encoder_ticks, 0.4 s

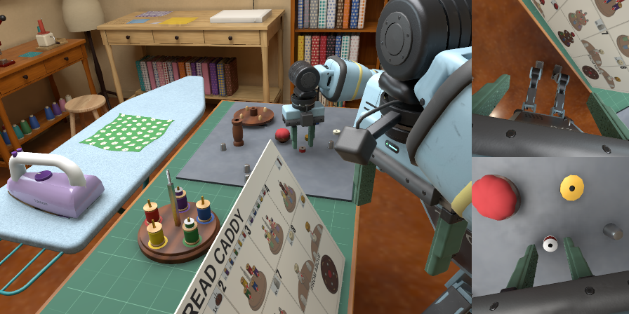R joints -46 41 90 130 88 -103 -86, 140 -568 36, 0 0 -100, -98 21 0, 38. L joints 143 18 -65 103 -59 114 -83, 362 53 299, 0 0 -100, 0 -100 0, 110. Torso joints 358. Base. Camera 618 301 592, -25 -82 -52, -94 33 -7
1521,2519,3070,3531,3049,875,1065,38,3678,2251,1313,3215,1376,3348,1099,110,358,0,0,2048

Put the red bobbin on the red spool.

1525,2511,3037,3532,3026,897,1060,38,3678,2251,1313,3215,1376,3348,1099,110,358,0,0,2048
